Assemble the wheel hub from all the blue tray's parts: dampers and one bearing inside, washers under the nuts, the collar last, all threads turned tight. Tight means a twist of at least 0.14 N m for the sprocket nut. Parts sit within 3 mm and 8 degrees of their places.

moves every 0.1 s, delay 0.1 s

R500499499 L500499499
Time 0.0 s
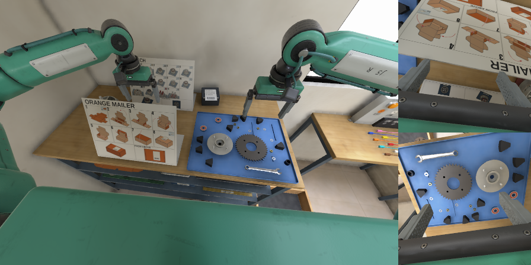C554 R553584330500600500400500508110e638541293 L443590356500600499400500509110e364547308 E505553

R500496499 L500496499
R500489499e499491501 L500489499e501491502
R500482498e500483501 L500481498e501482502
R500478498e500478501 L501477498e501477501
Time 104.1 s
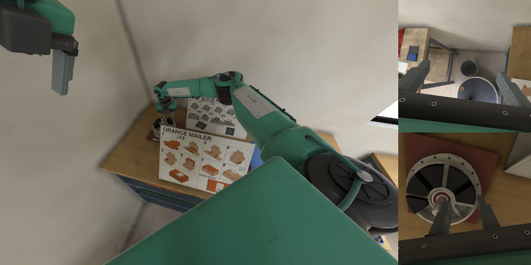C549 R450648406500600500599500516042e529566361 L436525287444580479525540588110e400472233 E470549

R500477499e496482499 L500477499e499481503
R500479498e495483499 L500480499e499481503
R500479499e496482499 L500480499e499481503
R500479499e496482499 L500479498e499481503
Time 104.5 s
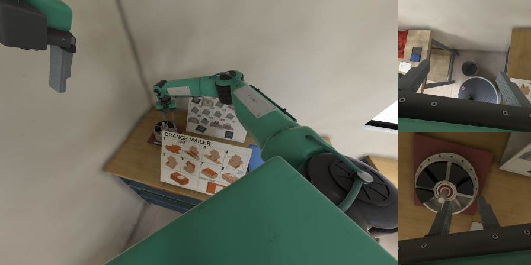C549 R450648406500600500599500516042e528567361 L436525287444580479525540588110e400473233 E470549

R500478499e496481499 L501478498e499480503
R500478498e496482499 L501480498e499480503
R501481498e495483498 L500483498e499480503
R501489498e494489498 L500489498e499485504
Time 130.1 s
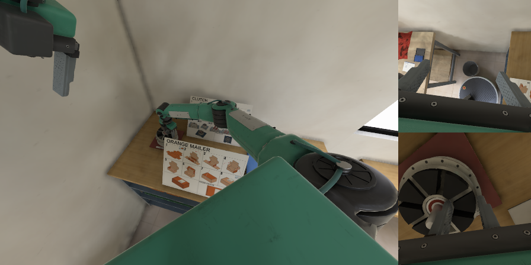C549 R449676398501600500581499441041e527591355 L436527287444580479525540588110e400472233 E470549

R506465497500496501500
R516465495500490500500
R528478492500481500500
R537491489500474499500
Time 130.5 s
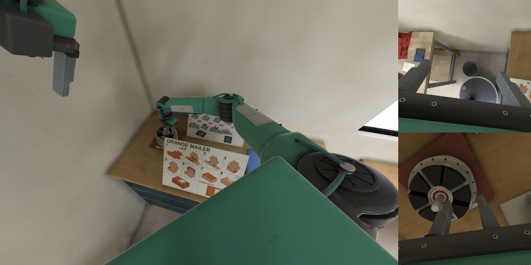C549 R452665397500600500585500447041e534586358 L436527287444580479525540588110e401472233 E470549

R539497489500471499500e539492505
R539498489499471500500e536492504
R539499489499471500500
R538499489499471500500
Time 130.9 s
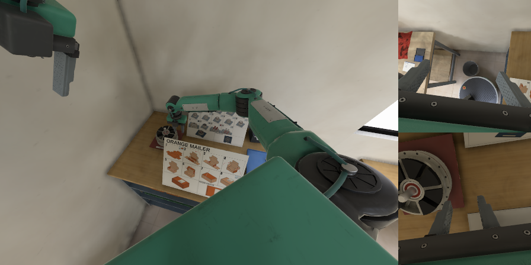C549 R470663393500600500599500490041e556581361 L436527287444580479525540588110e400472233 E470549

R538500488499471500500
R538499488500471500500
R538499489500471499500
R538499490500471499500
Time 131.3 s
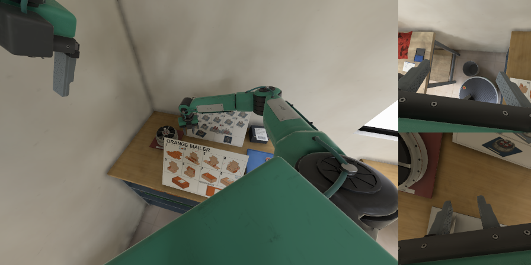C549 R484663389500600500596500528041e569580360 L436527287444580479525540588110e400472233 E470549

R538499489499471500500
R538499488499472500500
R538499489500474500500
R532499490500481500500
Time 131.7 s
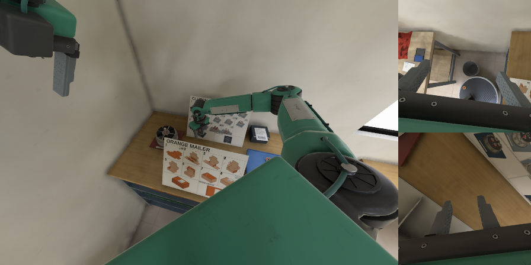C549 R501663385500600500576500565041e585577356 L436527287444580479525541588110e400472233 E470549

R524499492500489499500
R513499495
hold
R500499499
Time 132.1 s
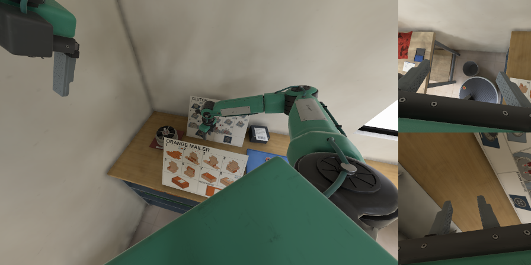C549 R511663383500600500562500579041e594575353 L435527287444580479525540588110e399472233 E470549

hold
hold
B500500496
B500500483
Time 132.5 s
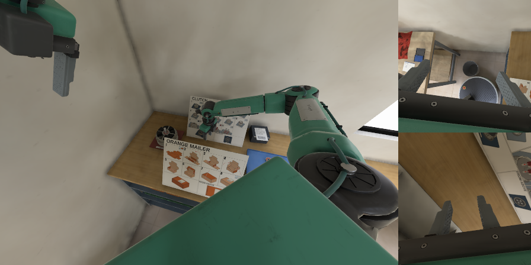C549 R512663383500600500562500578041e594575353 L435527287444580479525541588110e400472233 E470549

B500500465
B500500449
R502499499 B500500441
B500500438
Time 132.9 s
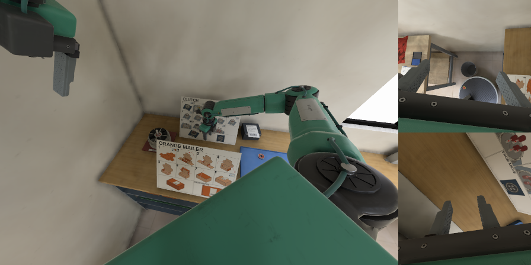C549 R512663383501600500562499578041e595575353 L436527287444580479525540588110e400472233 E470549

B500500442
B500500453
B500500469
R497498498500500500500
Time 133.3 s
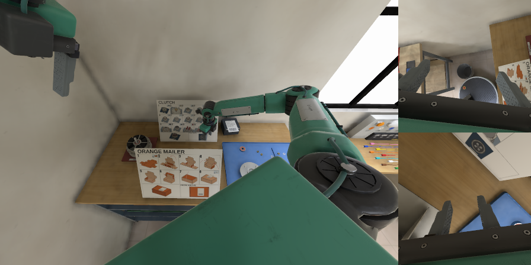C549 R511663382500600500562500578041e594575352 L435527287444580479525541588110e399472233 E470549

hold
R499499499
hold
hold
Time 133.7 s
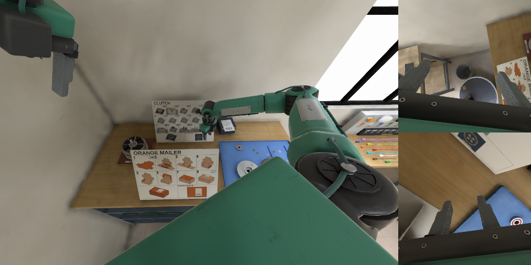C549 R511663383500600500562500578041e594575353 L435527287444580479525540588110e400472233 E470549

hold
hold
hold
hold
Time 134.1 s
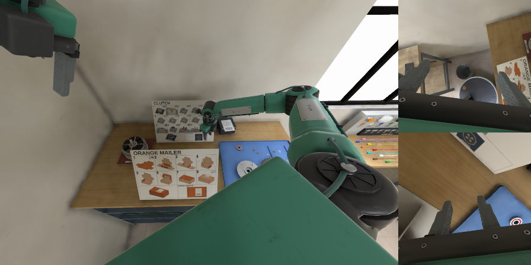C549 R512663383500600500562500578041e594575353 L435527287444580479525541588110e399472233 E470549

hold
R507499497
R516499495500498500500
R530499492500491500500
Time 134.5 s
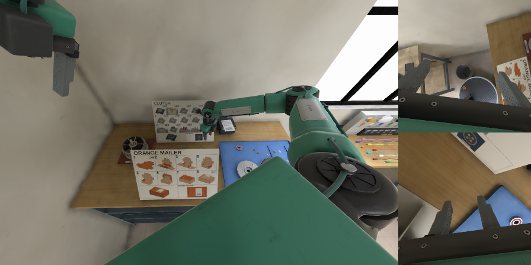C549 R514663382500600500562500578041e597574351 L435527287444580479525541588110e400472233 E470549

R541499490500484500500
R547499488500477500500
R547498488500472500500
R547498488500470500500
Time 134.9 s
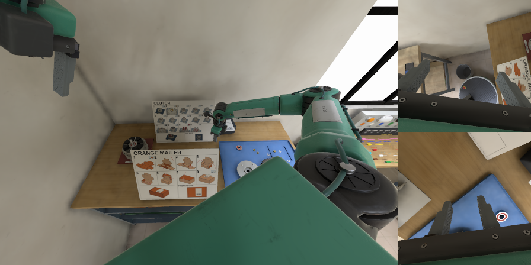C549 R531663378500600500539500592041e612570342 L435527287444580479525541588110e399472233 E470549

R545499489500470500500
R546499489499470500500
R546499488499470500500
R544500483500470500500
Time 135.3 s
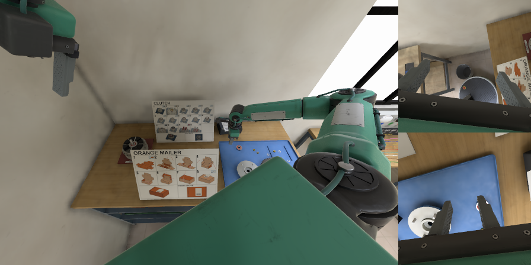C549 R548663375500600500501500600041e622567334 L435527287444580479525541588110e399472233 E470549

R537501477500470500500
R522503467500470499500
R507506457500470499500
R498507452500471500500
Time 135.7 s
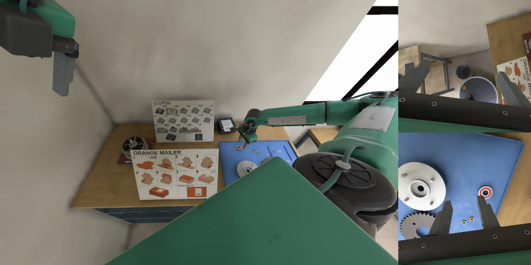C549 R564664366500600500457500590041e632562322 L435527287444580479525541588110e399472233 E470549

R496507451500471500500
R497507451500470500500
R498507451499470500500
R498508451499470500500
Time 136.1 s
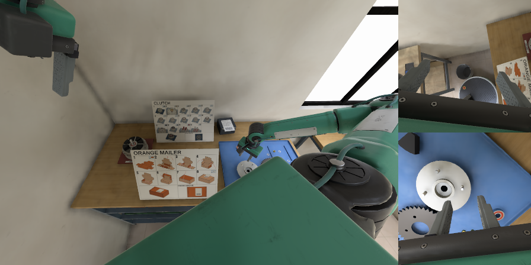C549 R563668346500600501423499563041e636561317 L435527287444580479525541588110e399472233 E470549

R497510452500471500500
R497513453500471500500
R497517454500472500500
R498524458499477500500
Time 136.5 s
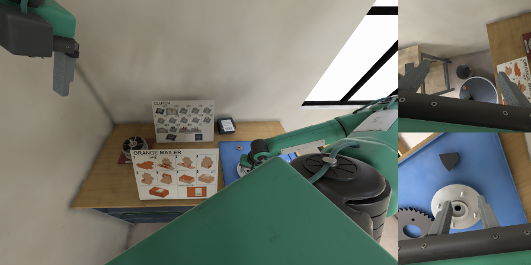C549 R562673326500600500403500524041e636561317 L435527287444580479525540588110e399472234 E470549

R499528464499483500500e485519518
R499525478500491500500e487517516
R499518491
R500509495
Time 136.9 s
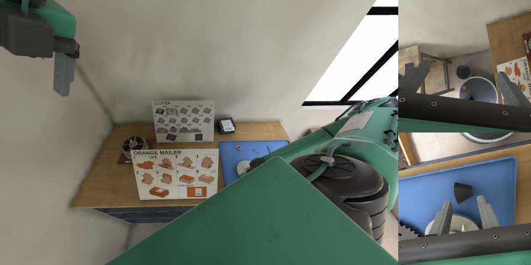C549 R561684312500600500400500498041e631568323 L435527287444580479525540588110e399472234 E470549

R500502498500500500500
hold
hold
hold
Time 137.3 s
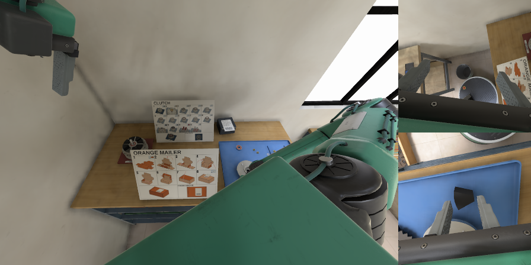C549 R562686311500600500400500497041e630569324 L435526287444580479525540588110e399472234 E470549

hold
R499499499
hold
R499499499
R499499499
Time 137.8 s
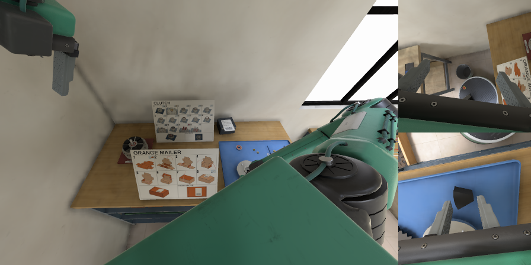C549 R561686311500600500400500497041e630569324 L435526287444580479525541588110e399472234 E470549

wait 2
R500502499500500500505
R501506500
R501510500
R501511500500500499500
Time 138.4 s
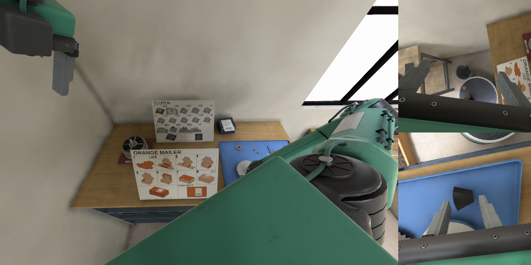C549 R562688312499600500400499498046e630570325 L435526287444580479525540588110e399472234 E470549

R501509499
R500506499
R500503499
hold
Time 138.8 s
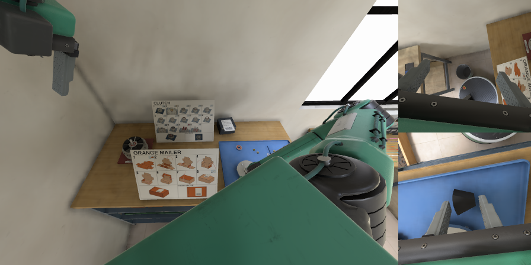C549 R562692312500600500400500497046e628573326 L435526287444580479525541588110e399472233 E470549

hold
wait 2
R500499499500500500483
hold
hold
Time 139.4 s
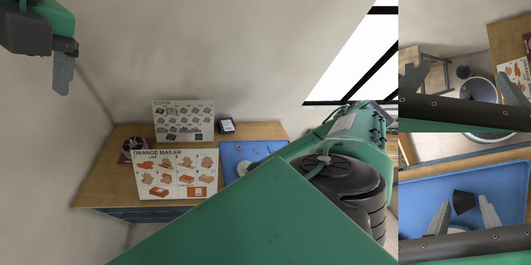C549 R562692312500600500400500497045e628573327 L435526287444580479525540588110e399472234 E470549

hold
R499495498
R499487498500500500493
R500474500501501500504
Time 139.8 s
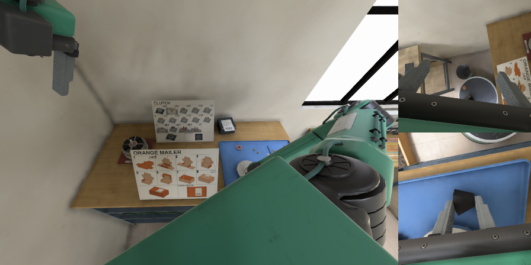C549 R562691312500600500400500497034e628573326 L435526287444580479525541588110e399472233 E470549

R500458502501502500500
R500449511500508500500
R500449526500516500500
R501460542500523500500
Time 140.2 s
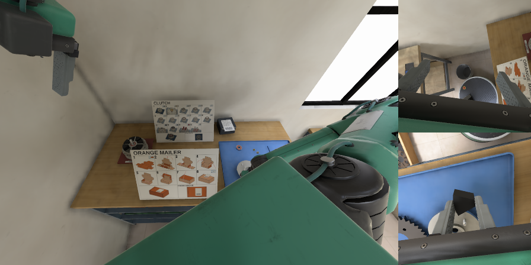C549 R562673316500600500400500506034e637560315 L435526287444580479525541588110e399472234 E470549

R502476555500526500500
R501488564500526500500
R499495567501526500500
R493497564501526500500
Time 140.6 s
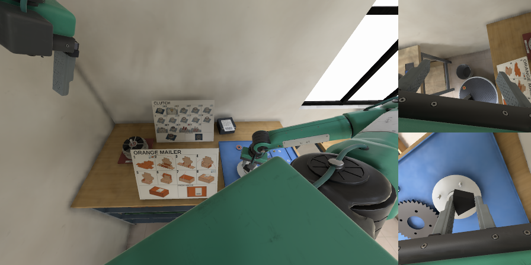C549 R563664336500600499407500538034e638558314 L435526288444580479525540588110e399472234 E470549

R482497560501526500500
R470497555501527500500e471514539
R458498549501527499500e463515544
R450498541501526499500e458515544
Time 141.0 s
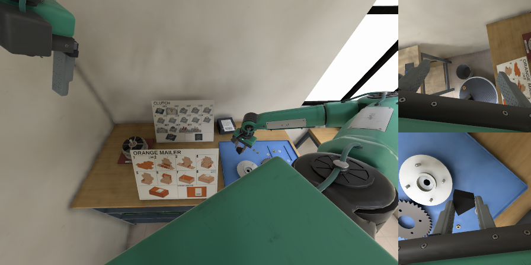C549 R553663365500600499433500574034e625565331 L435527287444580479525540588110e399472233 E470549

R444499532501526500500e456516540
R443498527501524500500e454514537
R445499519501519500500e455511532
R454498513501513500500e462510524
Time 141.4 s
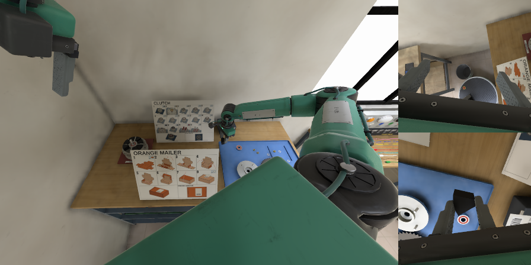C549 R530663379501600499464501593034e606571346 L435527287444580479525541588110e400472233 E470549

R468498508501507500500
R483499503
hold
R499499499500500501500
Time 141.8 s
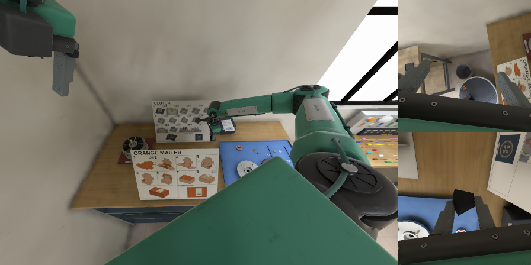C549 R519663382501600500473500596034e599573350 L435527287444580479525540588110e400472233 E470549

hold
hold
R500498498 B500500504
B500500516
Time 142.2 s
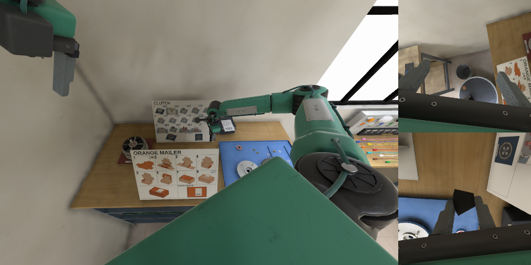C549 R518663383500600500473500596034e599573350 L435527287444580479525541588110e399472233 E470549

B500500533
B500500549
B500500559
B500500566
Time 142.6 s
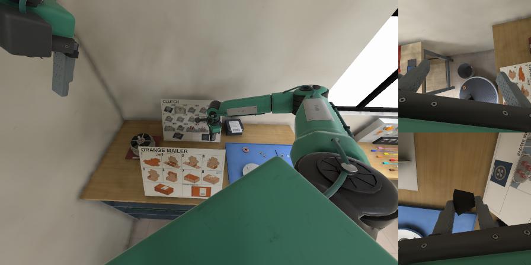C549 R518663382500600500473500596034e599573350 L435527287444580479525541588110e399472233 E470549

B500500567
B500500562
B500500552
R501499499 B500500539
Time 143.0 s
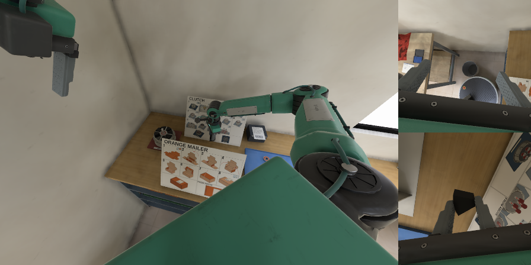C549 R519663382500600500473500596034e600573350 L435527287444580479525540588110e400472233 E470549

B500500522
hold
hold
hold
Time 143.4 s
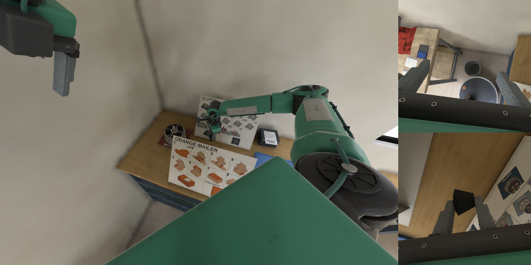C549 R519663383500600500473500596034e600573351 L436527287444580479525540588110e400472233 E470549

hold
hold
hold
hold
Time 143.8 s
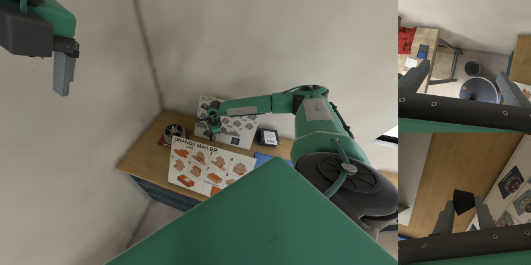C549 R518663382500600500473500596034e599573350 L435527287444580479525541588110e399472233 E470549

hold
hold
R493499500
R484499502500502500500
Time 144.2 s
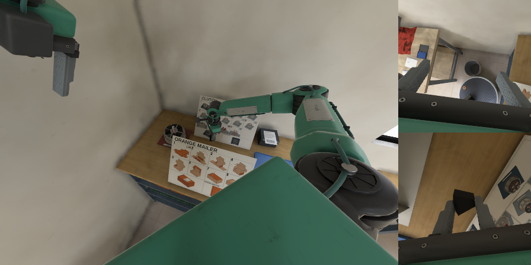C549 R518663383500600500473500596034e599573350 L435527287444580479525541588110e400472233 E470549

R470498506500508500500
R457498509501515500500
R447499511501520500500
R442499513501523500500
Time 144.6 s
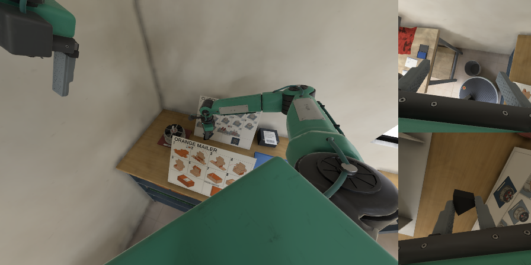C549 R507663385500600500484500599034e589576355 L435527287444580479525540588110e399472233 E470549

R440498514501525500500
R441498513501525500500
R441498513501526500500
R441498513501526500500e436506503
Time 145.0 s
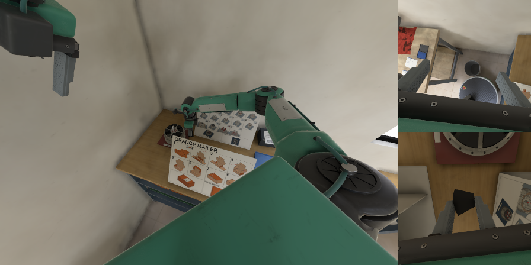C549 R479663392500600500525500597034e559581361 L436527287444580479525541588110e400472233 E470549

R440499513501525500500e432504499
R441500513501524500500
R450507511501519501500
R462514508501513501500
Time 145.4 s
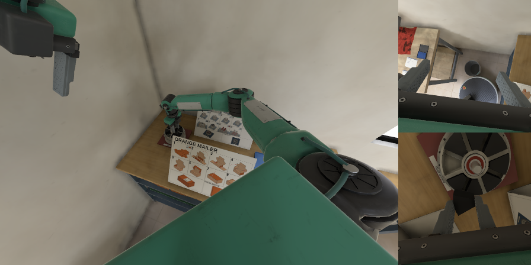C549 R457663397501600499555500584034e538582360 L436527287444580479525541588110e400472233 E470549

R480518504
R494516501501501500500
R502509500
hold
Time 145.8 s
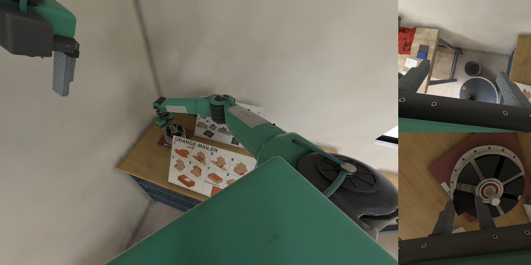C549 R446670400500600500564500577034e524587355 L436527287444580479525540588110e401472233 E470549

hold
hold
hold
hold
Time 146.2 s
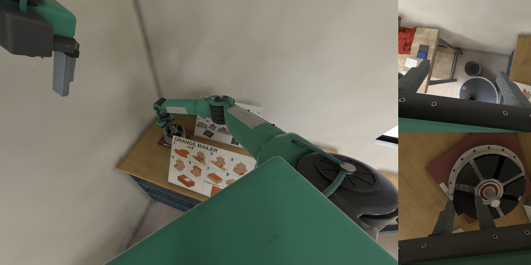C549 R446671400500600500564500577034e524587355 L436527287444580479525540588110e400472233 E470549

hold
R501498498
hold
hold
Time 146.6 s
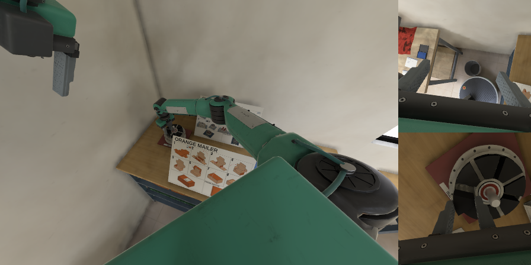C549 R446671400500600500564500577034e524587355 L436527287444580479525540588110e400472233 E470549

hold
R500503499500501500500
R500506500
R500509499501501500500
R501510499
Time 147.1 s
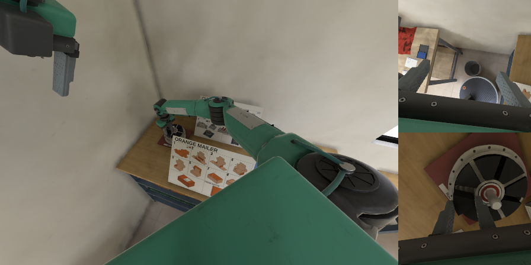C549 R446673400500600500565500576034e523588355 L436527287444580479525540588110e400472233 E470549

R501510498
R501508498
R501504498
hold
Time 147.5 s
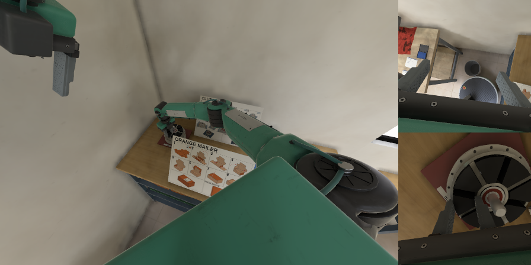C549 R446677400500600500565500576034e522591354 L436527287444580479525540588110e400472233 E470549

hold
R501498499500500500510
R501498499500500500508
hold
hold
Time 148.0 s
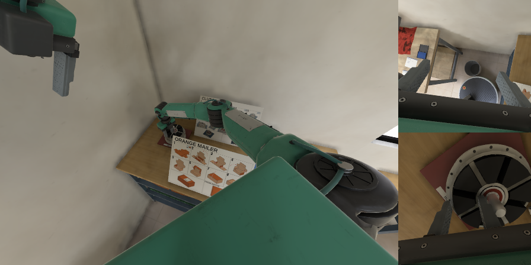C549 R446677400500600500565500576042e522591354 L436527287444580479525540588110e400472233 E470549

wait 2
R500498498
R500493498
R501486499
R502474500
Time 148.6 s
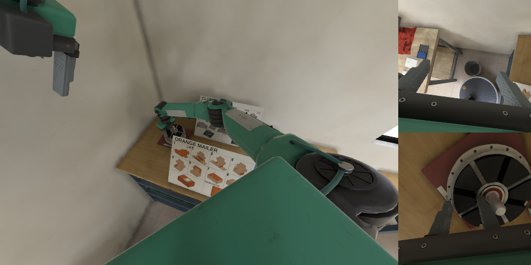C549 R446676400500600500565500576042e522590354 L436527287444580479525540588110e400472233 E470549

R503466501
R511472511
R518485520
R518494520
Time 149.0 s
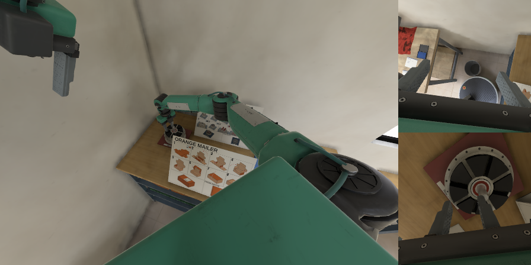C549 R449665404500600501565499576042e527584357 L436527287444580479525540588110e400472233 E470549

R512498513
R506500504
hold
R500499498500500500500
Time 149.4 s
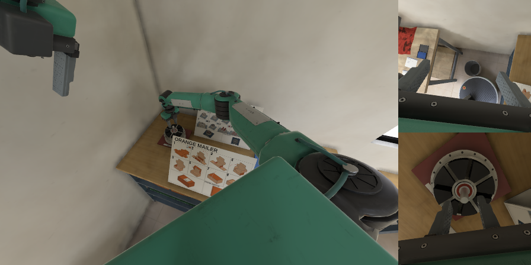C549 R453664408500600500565500576042e529584358 L436527287444580479525541588110e400472233 E470549

hold
hold
hold
R500498499 L500502499
Re497504500 L500505498e499507503
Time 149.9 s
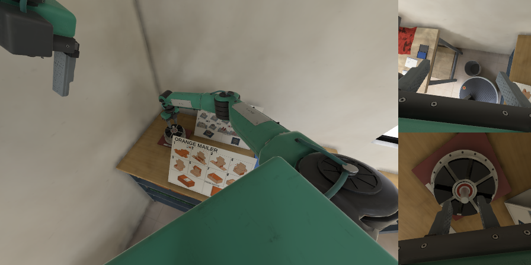C549 R453664409500600500565500576042e528584358 L436527287444580479525540588110e400472233 E470549

Re499506501 L500509498e499512502
Re501508502 L500512498e499516502
Re501509502 L500515498e499518502
Re501510502 L500517498e499520502
